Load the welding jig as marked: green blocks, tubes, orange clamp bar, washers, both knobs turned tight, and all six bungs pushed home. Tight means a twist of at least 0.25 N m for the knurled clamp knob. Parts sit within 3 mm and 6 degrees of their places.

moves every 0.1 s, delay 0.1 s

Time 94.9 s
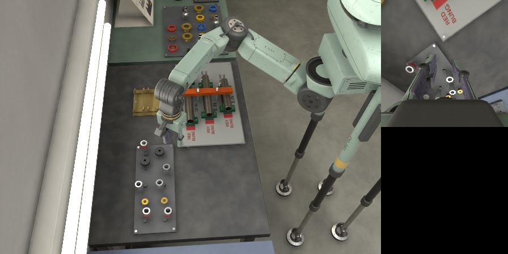C553 R478766433501600500589499454036e529711507

R476506452500480501500
R476506454500480501500
R476505453500480501500
R476505452499480501500
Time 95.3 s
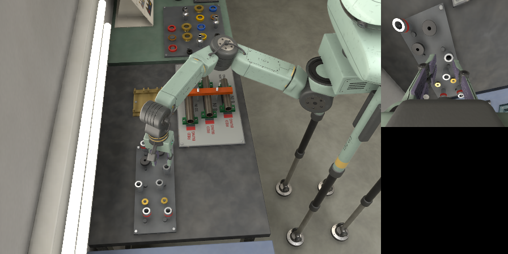C553 R469768413501600501598499481036e521715486

R476506452499480501500
R477509455500480501500
R478512457500481501500
R483513468500485501500
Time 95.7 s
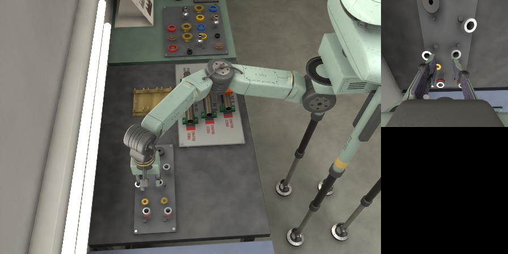C553 R460772394501600501600499510036e518720462

R489513480499490501500
R493508491499495501500
hold
R499500501500500501500
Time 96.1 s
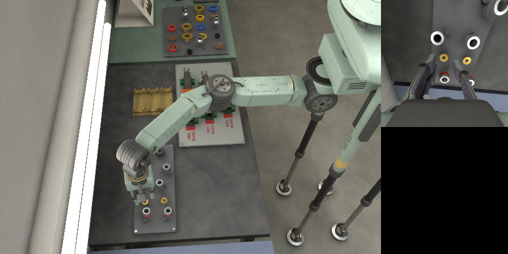C553 R457775388501600500598499519036e518723453

hold
hold
R499507500
R499515500
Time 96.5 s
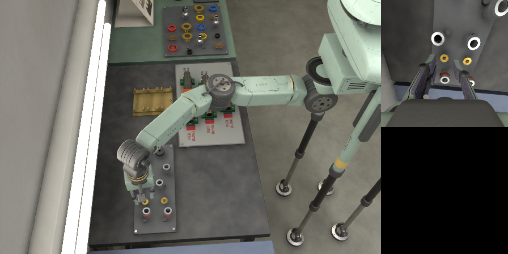C553 R456776389500600500598500519036e518723454

R500520500
R500518500500500501464
R500512500
R499506501
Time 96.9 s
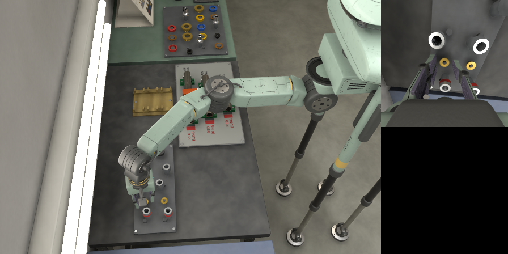C553 R456783389500600500598500519032e517726455

hold
hold
R500500500
hold
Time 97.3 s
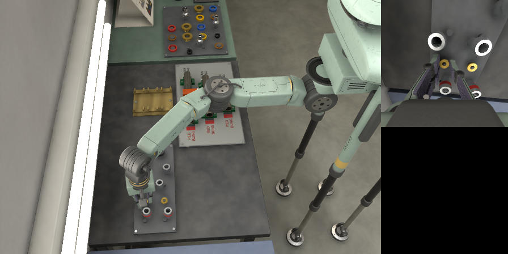C553 R456783389500600500598500519021e517726455

hold
hold
R500494500
R500486501
R503476506500498500500
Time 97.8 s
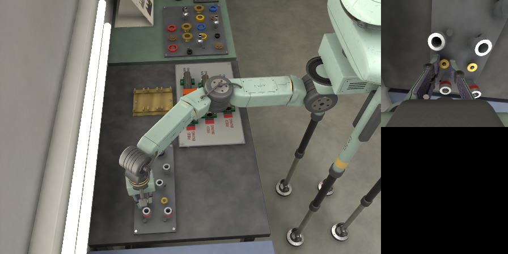C553 R456782389500600500598500519020e518725455

R508470513500494500500
R515472526500489500500
R521479537500486499500
R525488545500484499500
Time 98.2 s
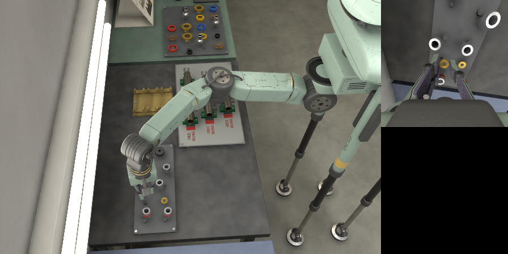C553 R460771396499600500596501529020e518718469

R527492548500483499500
R528494549500483499500
R528494549500483498500
R528494548500483498500
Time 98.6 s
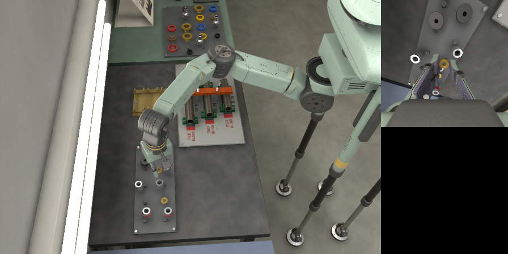C553 R471767416499600500586501551020e522716494

R528494549500482499500
R528494549501482499500
R528495549501483499500
R528495549500483499500
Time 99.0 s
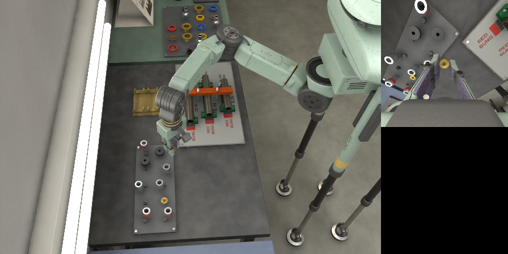C553 R481765433499600499573501568020e529715510

R528495549500483499500
R528495549500482499500
R528496549501482499500
R528497549500483499500e542496537
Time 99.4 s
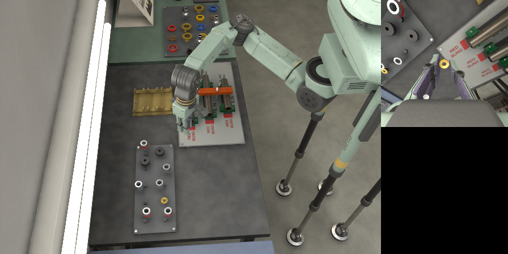C553 R494763455499600499552501586020e546718532

R528498549500483499500e546494535
R527498549500483499500
R527499549500483499500e548502529
R527499549500483499500e552497525
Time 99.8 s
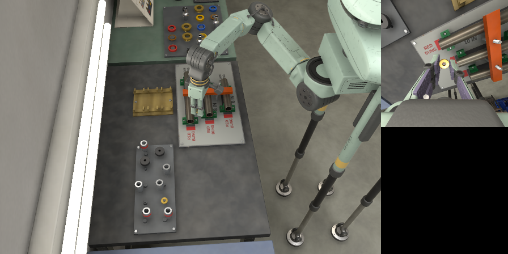C553 R506762475499600499529501596020e565717546

R528498549501483500500e553499522
R528500548501483500500e556496518
R526502546500484500500e553500514
R521503537500487499500
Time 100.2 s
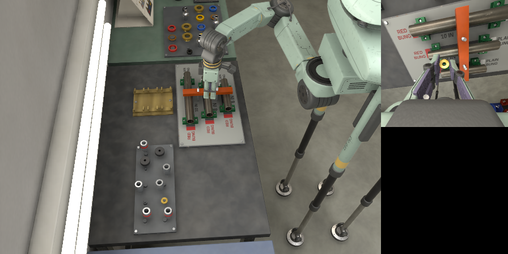C553 R517762495499600499506501600020e588716554

R514503526500491499500
R506502512501495499500
R502501504
hold
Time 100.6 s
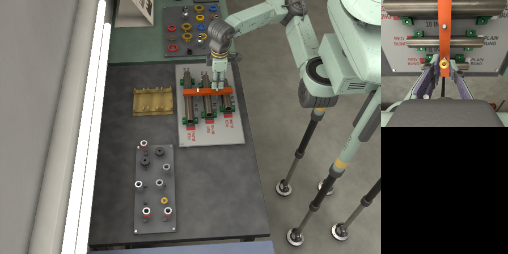C553 R522763504500600499494501600020e594719556

R500500500
R500500500
R500504500
R501510500
R501514500500500501500
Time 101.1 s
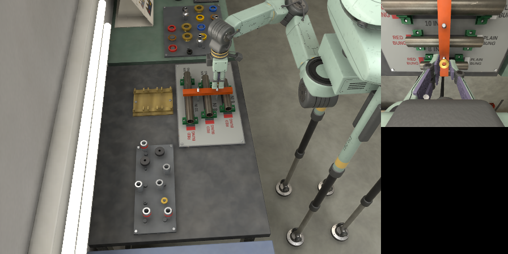C553 R522764504500600500494500600020e594720556

R500514500
R500511500
R500509500
hold
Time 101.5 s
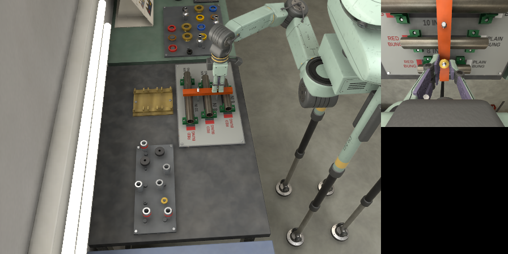C553 R522769504499600500494500600020e595722557

hold
R500500500
hold
R500500500500500500515
hold
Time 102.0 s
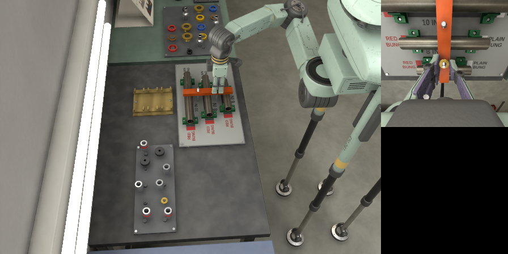C553 R522770504499600500494500600021e595723557

R500499500
R500498500
R500496500
R499493498500501500500
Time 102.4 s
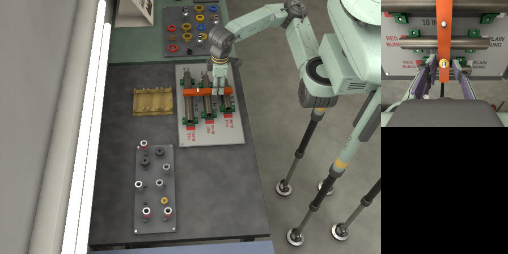C553 R522769504499600500494500600036e595722557

R497488493500502500500
R491484479500505500500
R485483464500508500500
R479490453500511500500
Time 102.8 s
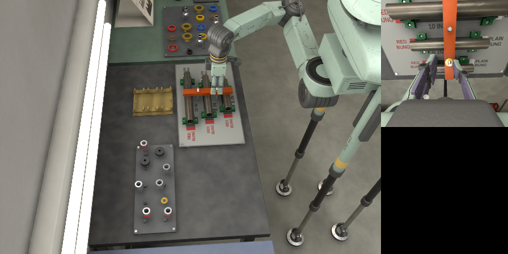C553 R519763496499600500501500600036e587717554

R477498448500512500500e451478479
R477503446500512500500
R477504445500512500500
R476505444499513500500
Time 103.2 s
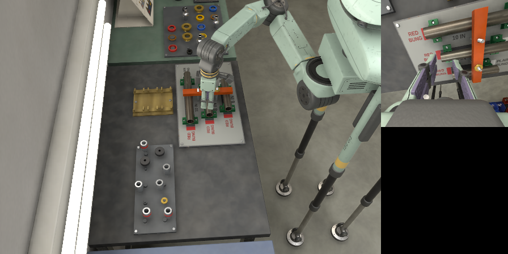C553 R509763474500600501518499598036e566709544

R476505446499512500500
R476504446499512501500e452500464
R476504445500512501500e452508462
R476506445500513501500
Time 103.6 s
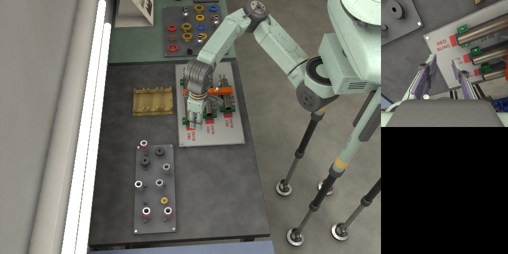C553 R500765452500600500535500594036e546708529

R476506446500513501500
R476505447499512501500
R476505444499512501500
R476506445499512500500
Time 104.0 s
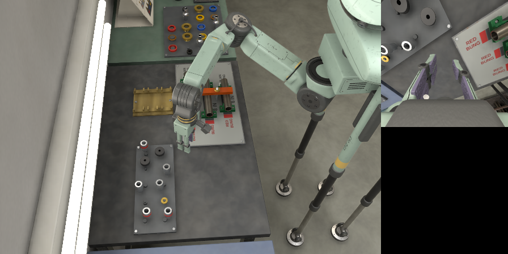C553 R491767432500600500549500587036e535708515

R476506446500512500500
R476507447500512501500
R477507447500512501500
R476509447499512501500
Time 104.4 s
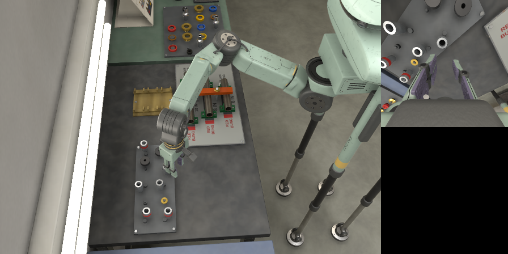C553 R481769407501600501565499576036e522710487

R477512450499512501500
R483514463499509501500
R488512475500506501500
R493507489500503501500
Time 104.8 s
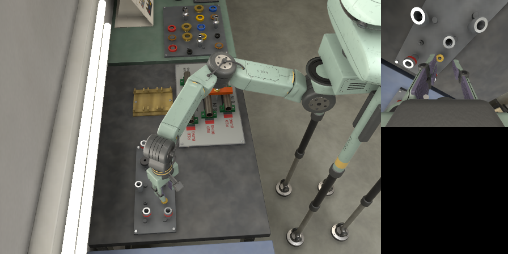C553 R474774391501600500574499567036e519714471

hold
hold
R500500501
R500502500
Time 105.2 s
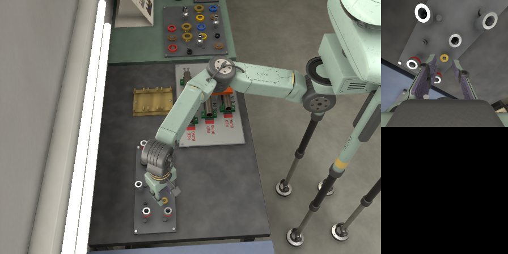C553 R473775390500600501575500566036e519715467

R500508500
R500515500
R499519501499500500500
R499519500499500500464
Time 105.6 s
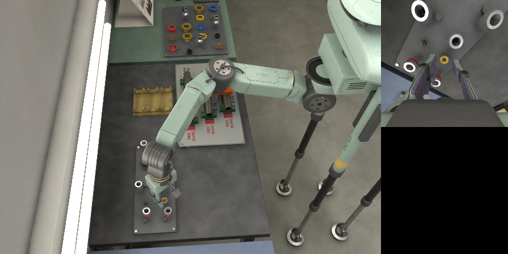C553 R473779390500600501575500566036e518717468

R500513501
R501506499
R500501500
hold
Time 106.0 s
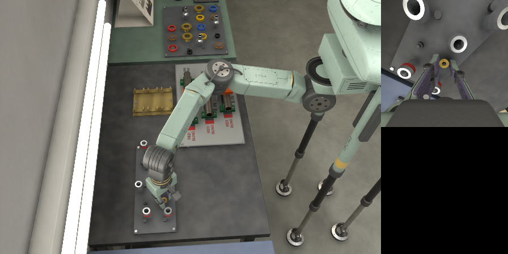C553 R473783390500600500575500566021e518719468

hold
R500494500
R500486501
R502475508500498501500
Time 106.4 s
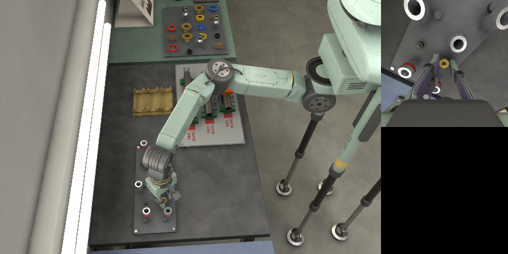C553 R473782390500600500575500566020e518719468

R505470518500495501500
R509473534500492500500
R513480547500489499500
R515488555500487499500
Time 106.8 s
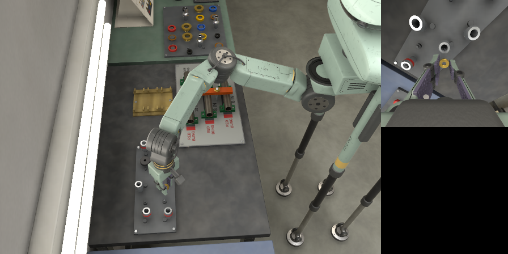C553 R476771402499600499568501573020e521712481

R515491557500487499500
R515493556501487499500
R515493557501487499500
R516493557501487499500
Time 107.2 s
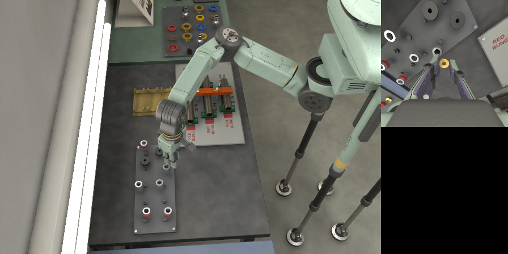C553 R481767422499600499555501583020e526710499

R515494557500487499500
R515494558500487499500
R515494558500487499500
R515495557501487499500e534501540
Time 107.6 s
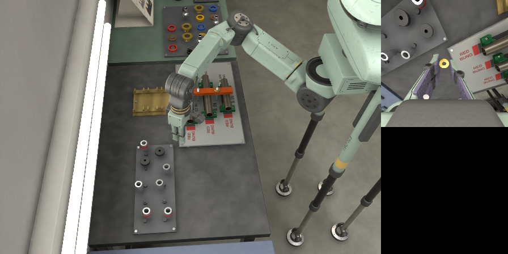C553 R488764449499600499537502593020e540710524

R515496557501487499500
R515496558501487499500
R516497557500487499500
R516497558500487500500
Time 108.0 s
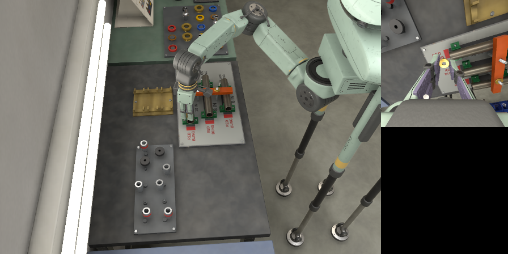C553 R495763472500600499519501598020e556712539

R515498558500487500500
R515499557501487499500
R515501554501487499500
R511502542501490500500
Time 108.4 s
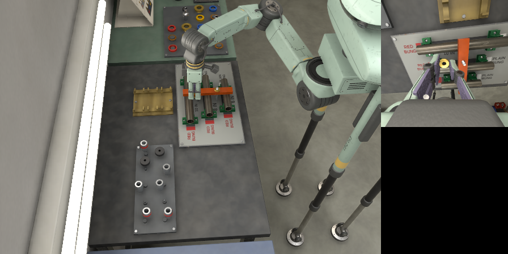C553 R501762495500600499501501600020e572717549

R507503529501494500500
R504502515501497500500
hold
R500500500
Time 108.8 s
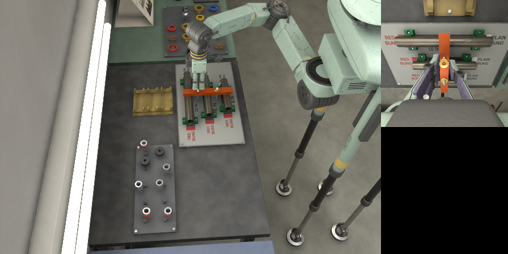C553 R503763503500600500495500600020e577719552

hold
R499501500
R500505499500500499500
R500509499
R500513499
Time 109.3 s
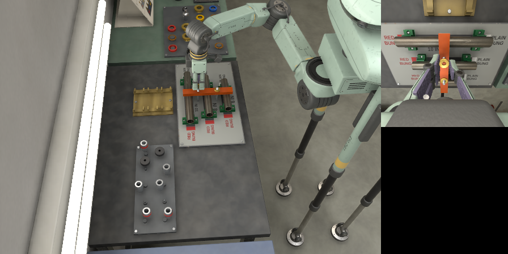C553 R503764503501600500495500600020e577720552

R500514500
R500512500
R500508500
hold
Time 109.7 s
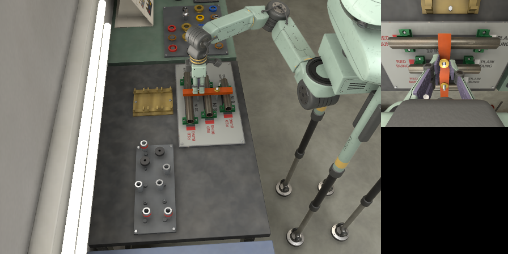C553 R503769503501600500495500600020e577722552

hold
hold
R499500500500500500515
hold
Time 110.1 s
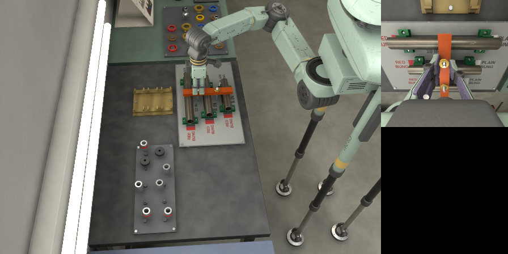C553 R503770503501600500495500600022e577723552

R499499500
R500497499
R499492497
R496487493500499500514
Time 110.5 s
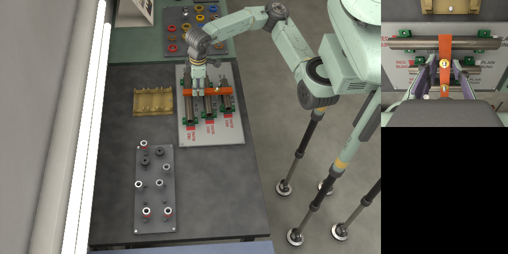C553 R503768503501600500495500600036e576722552

R489483481500498500500
R482484468500498500500
R476493457500497500500e462487479
R473502451500497500500e457492475
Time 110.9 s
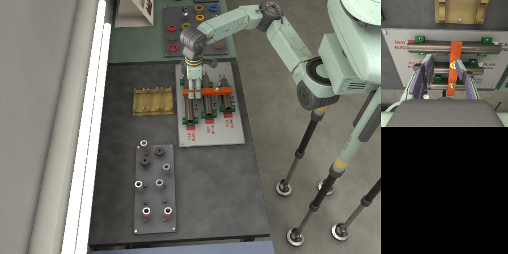C553 R496763491501600500491500600050e565717546

R472509451500497500500
R472511450500497500500
R472512449500497501500
R472511451500497501500
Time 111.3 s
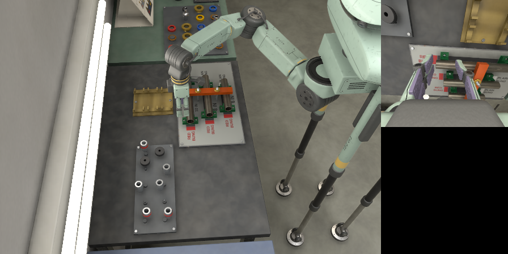C553 R485767470501600500487500599050e547717534

R472511450499497501500
R472512450499497501500
R472512450500497501500
R473512453500497501500
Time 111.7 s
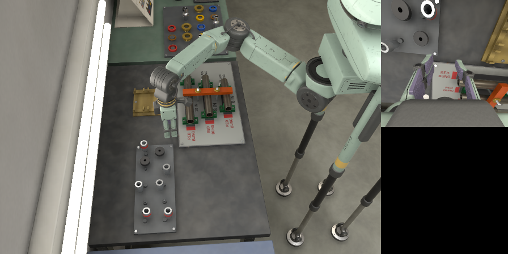C553 R473771450501600500483500599050e532719517

R478510462
R486507476
R493503488
R497502496
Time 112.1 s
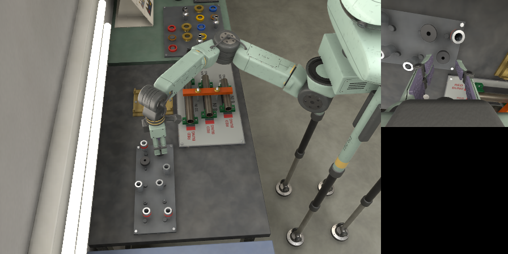C553 R467774438501600500482500598050e526721506

hold
R500500500500499500500
hold
hold
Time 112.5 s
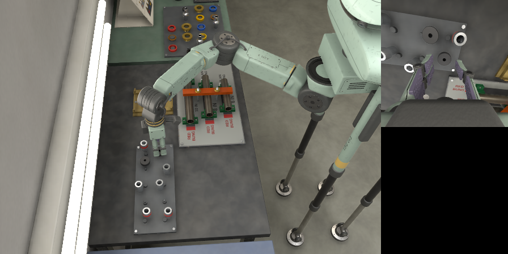C553 R466774438501600500481500598050e526721506

R500507500
R501515500
R501520500
R501518500500500501460
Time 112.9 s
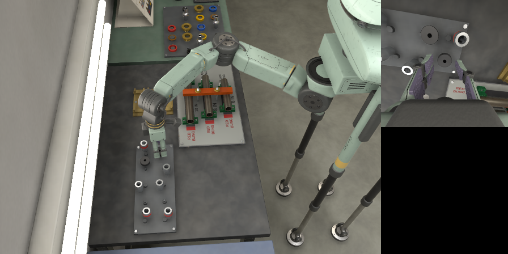C553 R467779438501600500481500598050e525723506

R500512500500500501460
R500506500500500500460
R500502500500500500460
R500500500500500500463
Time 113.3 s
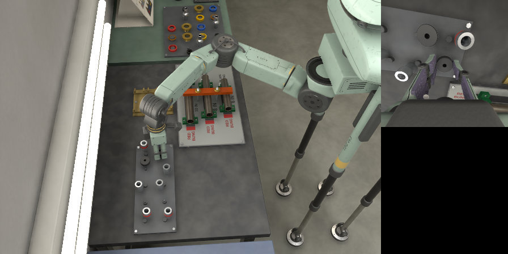C553 R467783438500600500481500598035e525725507

hold
hold
hold
hold
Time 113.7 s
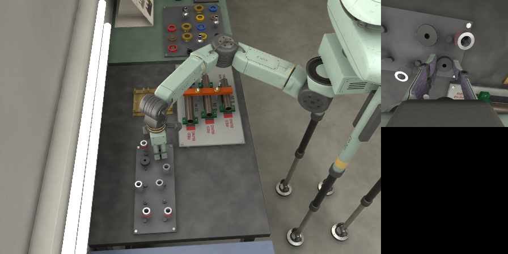C553 R467783438500600500481500598034e525725507

R501495501
R502489504
R507482513
R514480524500501500500
R519479535499503500500
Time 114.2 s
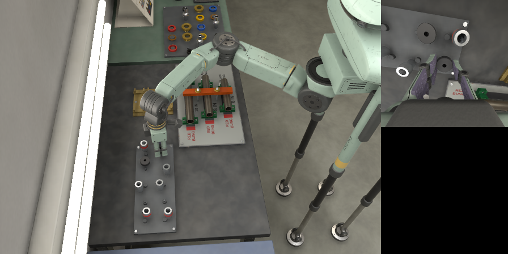C553 R469778441500600500481500598034e528722512

R522480541
R524481544500503499500
R525482544501503499500
R525484543500503499500
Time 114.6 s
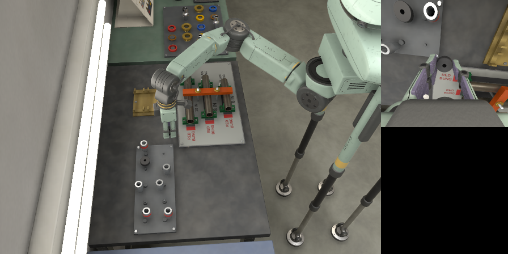C553 R478770458499600499485500599034e540718527

R525485545500503499500
R524487544500503499500
R525488545500503499500
R525489545501503500500
